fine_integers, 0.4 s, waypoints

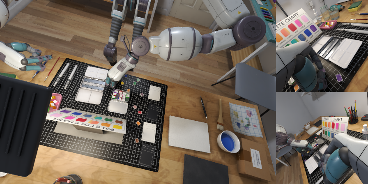R 623 -208 153, -65 54 -54, 68 73 -10, 0, tips 29 55 100, 26 58 153, 8 54 93. L 565 71 11, -2 -11 -99, -91 41 -3, 0, tips 24 -43 133, 27 -72 135, 9 -54 89. Base. Camera 948 177 654, -49 5 -87, -21 96 17
62287,-20759,15272,-8475,-19843,-3338,0,2927,5523,9994,2615,5784,15275,822,5438,9331,56466,7068,1074,16631,-25701,1293,0,2424,-4260,13266,2699,-7161,13500,873,-5359,8918,0,0,0

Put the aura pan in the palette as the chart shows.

62278,-20577,14245,-8631,-21972,-3439,0,2921,5518,9987,2589,5762,15265,803,5405,9386,57154,5818,6642,14690,-27849,662,56,2440,-4642,13193,2706,-6859,13402,876,-5395,8280,35,79,-9
